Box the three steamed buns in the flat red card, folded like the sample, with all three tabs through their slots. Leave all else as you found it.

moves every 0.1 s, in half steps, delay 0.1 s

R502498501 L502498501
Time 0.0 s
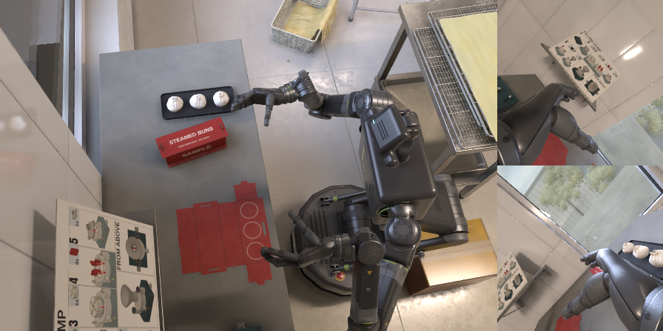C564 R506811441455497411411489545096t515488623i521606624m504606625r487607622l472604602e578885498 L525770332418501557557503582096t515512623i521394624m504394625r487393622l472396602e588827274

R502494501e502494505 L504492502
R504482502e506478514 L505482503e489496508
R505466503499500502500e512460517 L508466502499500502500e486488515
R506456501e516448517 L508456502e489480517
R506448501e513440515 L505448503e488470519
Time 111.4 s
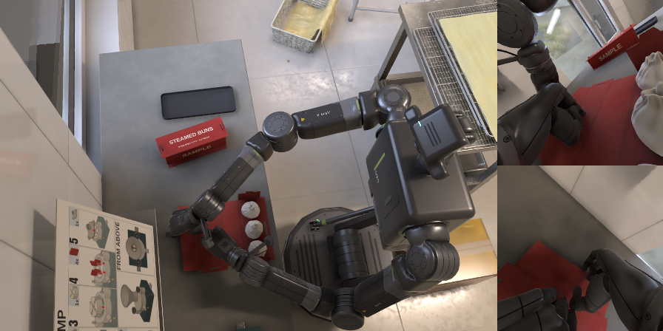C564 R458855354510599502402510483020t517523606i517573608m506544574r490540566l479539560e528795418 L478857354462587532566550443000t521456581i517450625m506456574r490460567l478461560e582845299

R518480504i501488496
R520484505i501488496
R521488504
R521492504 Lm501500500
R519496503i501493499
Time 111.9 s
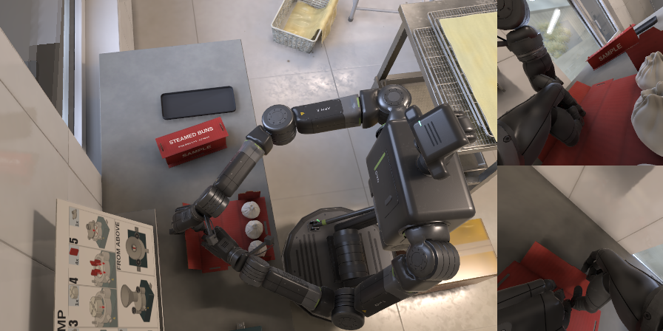C564 R461849355510599502402510483016t516524606i518567605m506544574r490540566l479539560e527793422 L478857354462587532566550443000t521456581i517450625m506456574r490460567l478461560e582845299

Ri500496500
Ri500498501
Rt501499501i500500502 Lm500500501
Ri499501502
Ri499502501
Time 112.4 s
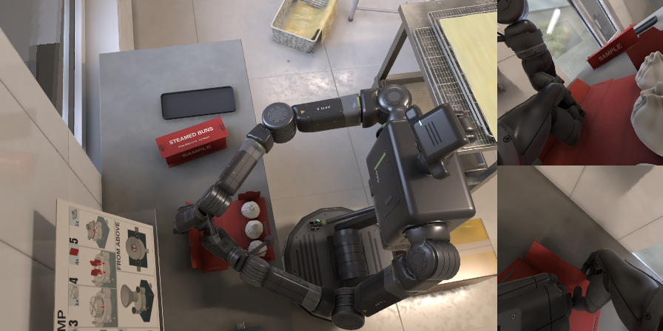C564 R463849355511599502402511483016t517523607i518565607m506544574r490540566l479539560e527793424 L479857354462587532566550443000t521456581i517449625m507457574r490460567l478461560e582845299

Ri499502500 Lm499500501
Ri499502500
Ri499502500
Rt501500500
Lm500499500
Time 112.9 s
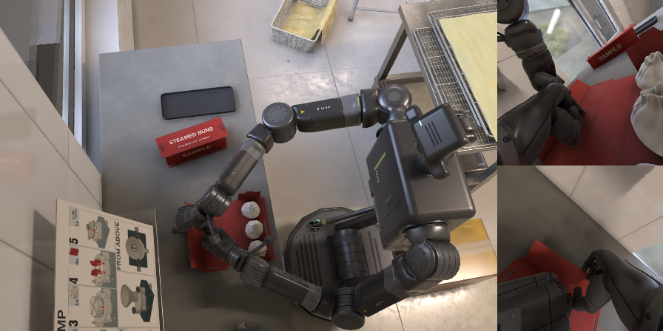C564 R463849355511599502402511483019t516523607i517570608m506544574r490540566l479539560e527793424 L479857354462587532566550443000t521456581i517449625m506457575r490460567l478461560e582845299

Rt502500499
R500500500
R498504499 Lm500499501
R492512498500502500500t502500500i500499499
R487520498
R484528496
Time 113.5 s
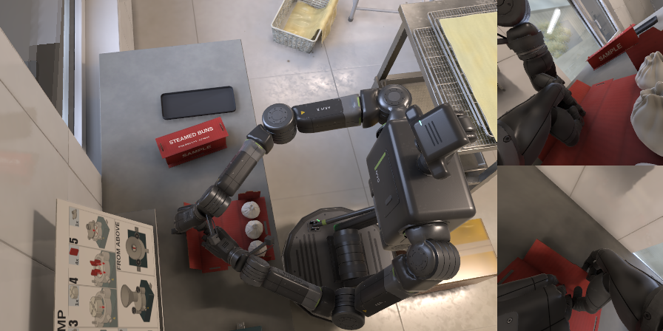C564 R462850355511599502402511483019t516523606i517571608m506544574r490540566l479539560e527793423 L479857354462587532566550443000t521456581i517449625m506457574r490460567l478461560e582845299

R485532495 L503530504
R487532494t503500500 L501516507495504493500
R492524498 L502502510m500499501
L506484510497504496500
R502502501t499500500 L520464505500502500500i500501499
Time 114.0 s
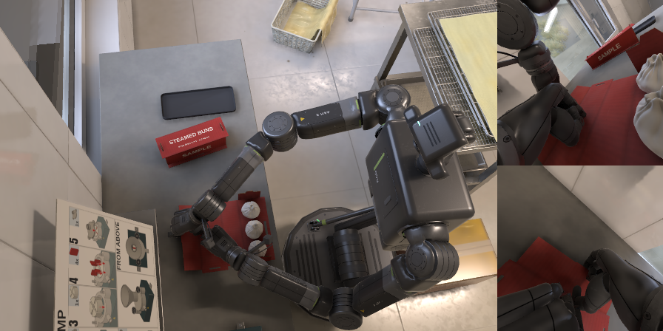C564 R459858354511599502402512483019t519523606i517570607m506544574r490540566l479539560e528796418 L478856354465588531566547442000t521456581i517453624m506456575r490460567l478461560e580845299

L540444491505496507500m500500499
Rt498500500 L560438478509492513500i500499500
L576440473513488518500m500501499
L588448477512486517500i500499500e595532494
L601462485508482515500i500499500e608536511
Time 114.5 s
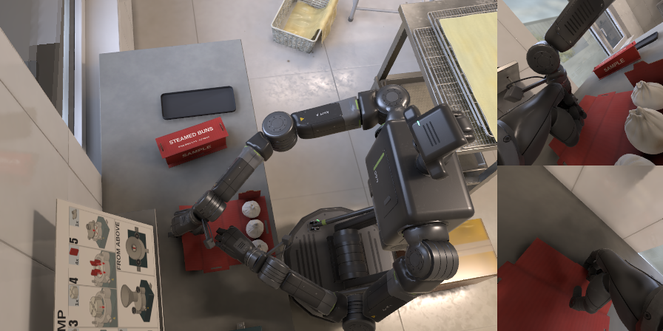C564 R459857354511599502402511483018t517523606i517570607m506544574r490540566l479539560e528796418 L491843350454582535564557449000t521457581i518455623m506456574r490460567l478461560e590848294

L606476497503480513500e616534527
R501500503 L608490502501480512500i500499500e626528538
L604504507497480510500
L594528513494478508500e632508552
L572548518493482505500i500499500e615496539
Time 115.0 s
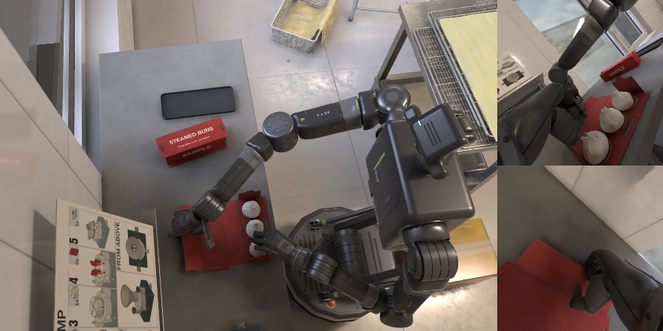C564 R459858354511599502402511483018t517523606i517570607m506544574r490540566l479539560e529796418 L517839349440576526565565461000t521457581i518456623m506457574r490460567l478461560e621855301

L533560514495488502500e571492520
L504552509497494501500e530494504
L496530504e506498496
hold
hold
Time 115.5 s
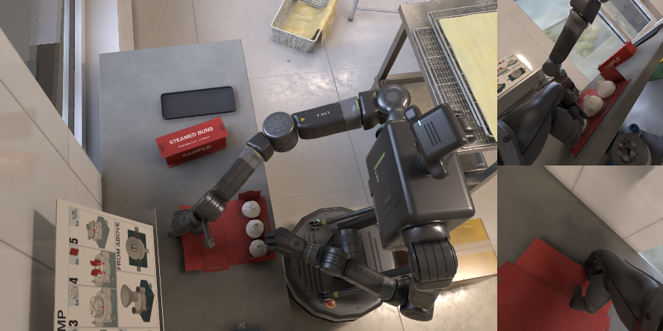C564 R459858354511599502402511483018t517523606i517570607m506544574r490540566l479539560e529796418 L523850351437575519567565464000t521457581i518456623m506457574r490460567l478461560e638855306

hold
hold
hold
R504496502 L503498504
hold
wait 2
